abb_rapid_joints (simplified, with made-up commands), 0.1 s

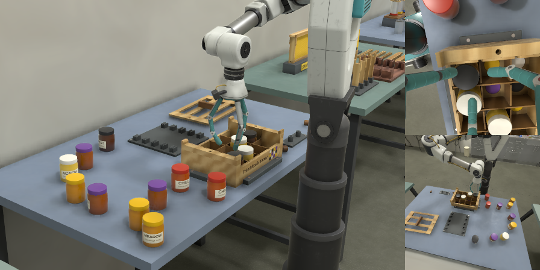R joints 75 54 -104 125 -113 75 -57, 311 -166 117, -1 0 -100, 66 -75 -1, 55, tips 0 -34 199, 29 17 199, -30 17 199. Torso joints 481. Base. Camera -217 1395 800, 34 -86 -37, -92 -38 3
MoveAbsJ [74.7,54.5,-103.7,125.0,-112.9,74.7,-56.8], v10, fine, tool0;
g_MoveTo 54.7;
Set_thumb [0.0,-33.7,199.3];
Set_index [29.0,16.6,199.3];
Set_middle [-29.6,17.0,199.4];
Set_torso [480.6];
Set_base [0.0,0.0,0.0];

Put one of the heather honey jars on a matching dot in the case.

MoveAbsJ [73.8,40.9,-101.0,116.7,-110.9,76.9,-45.3], v600, fine, tool0;
g_MoveTo 55.8;
Set_thumb [0.0,-34.1,199.3];
Set_index [30.0,17.6,199.3];
Set_middle [-29.9,17.1,199.5];
Set_base [0.0,-0.1,0.0];
